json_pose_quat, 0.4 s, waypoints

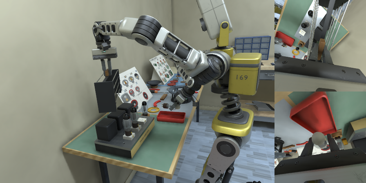R 305 2 84, 64 0 -77, -1 100 0, 43. L 481 351 373, 0 1 -100, 81 59 0, 14. Base. Camera -163 972 556, 58 -76 -31, -81 -58 -9
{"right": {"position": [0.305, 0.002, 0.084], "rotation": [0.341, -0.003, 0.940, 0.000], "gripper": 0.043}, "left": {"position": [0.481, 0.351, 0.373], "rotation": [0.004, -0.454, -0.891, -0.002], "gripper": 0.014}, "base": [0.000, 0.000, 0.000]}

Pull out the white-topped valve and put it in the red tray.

{"right": {"position": [0.303, 0.000, 0.060], "rotation": [0.341, -0.004, 0.940, 0.001], "gripper": 0.033}, "left": {"position": [0.481, 0.351, 0.375], "gripper": 0.000}, "base": [-0.001, 0.000, 0.000]}
